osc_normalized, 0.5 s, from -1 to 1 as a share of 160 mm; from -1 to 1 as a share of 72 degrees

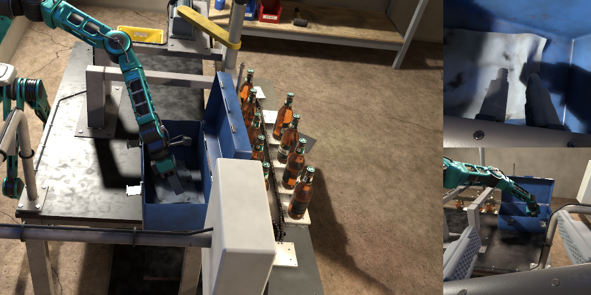R 350 -58 457, -8 99 -7, 96 9 26, 94. L 454 712 61, 24 47 -85, 96 3 29, 24. Camera 1567 627 1177, -76 13 -64, 6 99 14

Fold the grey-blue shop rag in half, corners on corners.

[0.000, 0.000, 0.000, 0.000, 0.000, 0.000, -1.00, -0.314, -0.009, 0.334, 0.012, 0.032, 0.005, 0.48]
